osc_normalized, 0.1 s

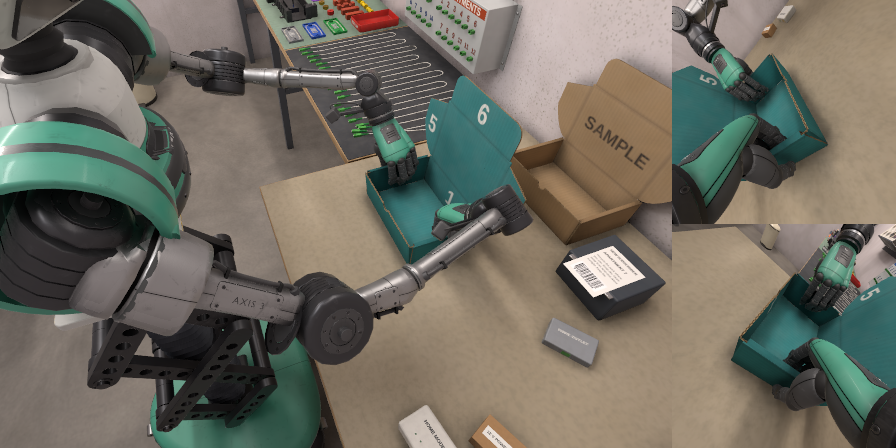R 550 -125 30, 0 -7 -100, 1 100 -7, 14, tips 16 33 124, 21 62 126, 4 62 125, -13 66 121, -27 65 109. L 530 104 41, 14 5 -99, -8 100 4, 15, tips 16 -32 124, 21 -61 126, 3 -63 125, -13 -67 121, -27 -70 109. Base. Camera 189 -517 693, 20 62 -76, 94 -34 -4

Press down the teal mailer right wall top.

[0.000, 0.000, 0.000, 0.000, 0.000, 0.000, 0.42, 0.000, 0.000, 0.000, 0.000, 0.010, 0.000, 0.000, 0.000, 0.000, 0.000, -0.009, 0.000, 0.000, 0.000, 0.000, 0.000, 0.000, 0.000, 0.000, 0.000, 0.000, 0.47, 0.000, 0.000, 0.000, 0.000, 0.000, 0.000, 0.000, 0.000, 0.000, 0.000, 0.000, 0.000, 0.000, 0.008, 0.000, 0.000, 0.000, 0.000]
